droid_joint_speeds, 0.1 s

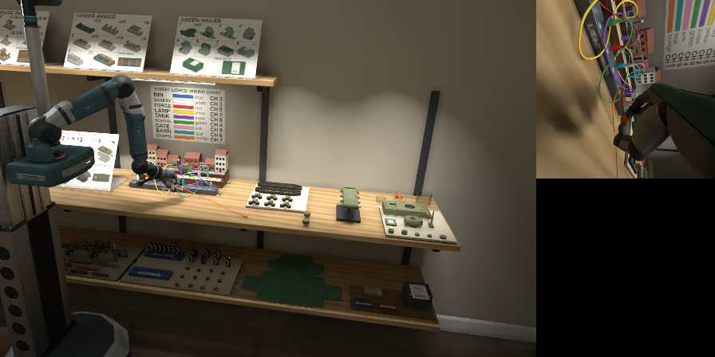R joints -47 57 120 -57 -46, 439 387 69, 64 5 -77, 13 98 17, 2, tips 18 35 106, 18 58 107, 6 45 62. Torso joints 787. Base. Camera 1104 -1371 822, -13 93 -35, 99 15 4

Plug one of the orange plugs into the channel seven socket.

[0.01, -0.20, 0.15, 0.05, 1.18, 1.00, 0.000, 0.000, 0.000, 0.003, -0.010, -0.002, 0.000, 0.000, 0.011, 0.000, 0.000, 0.000, 0.00]
